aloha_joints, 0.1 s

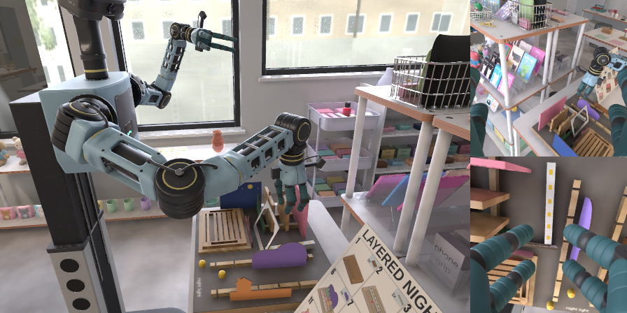R joints 65 36 -56 80 -112 98 -61, 562 -208 194, 5 7 -100, 13 -99 -7, 25, tips 19 -20 131, 19 21 131, -19 21 131, -19 -21 131. L joints 24 66 32 123 -68 72 -88, 416 267 585, 67 -71 -19, -71 -70 10, 112, tips 19 66 131, 19 -66 131, -19 -66 131, -19 66 131. Torso joints 834. Base. Camera 352 -891 637, 8 92 -39, 99 -10 -2
[0.426, 1.143, 0.560, 2.142, -1.195, 1.253, -1.545, 1.00, 0.019, 0.066, 0.131, 0.019, -0.066, 0.131, -0.019, -0.066, 0.131, -0.019, 0.066, 0.131, 1.126, 0.626, -0.978, 1.403, -1.959, 1.718, -1.069, 0.22, 0.019, -0.020, 0.131, 0.019, 0.021, 0.131, -0.019, 0.021, 0.131, -0.019, -0.021, 0.131, 0.834, 0.000, 0.000, 0.000]

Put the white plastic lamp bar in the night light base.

[0.426, 1.142, 0.560, 2.142, -1.194, 1.253, -1.546, 1.00, 0.019, 0.066, 0.131, 0.019, -0.066, 0.131, -0.019, -0.066, 0.131, -0.019, 0.066, 0.131, 1.076, 0.526, -1.069, 1.235, -2.046, 1.621, -1.072, 0.22, 0.019, -0.020, 0.131, 0.019, 0.021, 0.131, -0.019, 0.021, 0.131, -0.019, -0.021, 0.131, 0.834, 0.000, 0.000, 0.000]
